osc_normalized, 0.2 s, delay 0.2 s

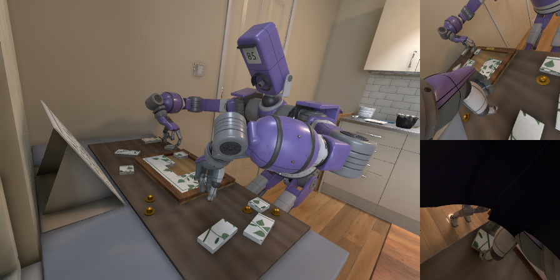R 448 -315 43, 0 0 -100, -56 83 0, 56, tips 15 11 124, 24 82 125, 6 83 125, -10 40 66. L 556 210 83, 5 1 -100, 28 96 2, 28, tips 15 -27 124, 23 -70 125, 6 -71 125, -10 -40 65. Base. Camera 838 597 383, -54 -79 -30, -84 54 11

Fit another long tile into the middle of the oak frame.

[-0.002, 0.001, -0.004, 0.000, 0.000, 0.000, -0.17, 0.000, 0.000, 0.000, 0.000, 0.000, 0.000, 0.000, 0.000, 0.000, 0.000, 0.000, 0.000, 0.028, 0.174, -0.077, -0.016, 0.031, 0.311, -0.17, 0.000, 0.000, 0.000, 0.000, 0.000, 0.000, 0.000, 0.000, 0.000, 0.000, 0.000, 0.000, 0.000, 0.000, 0.000]
